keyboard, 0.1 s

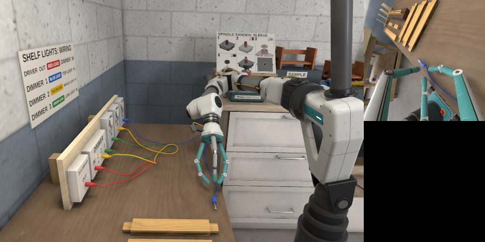R 119 482 748, 0 67 -74, 0 74 67, 27, tips 0 -20 200, 17 10 199, -17 10 199. Base. Camera 529, 1 35 94, 100 -3 0

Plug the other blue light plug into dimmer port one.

> f1 s4
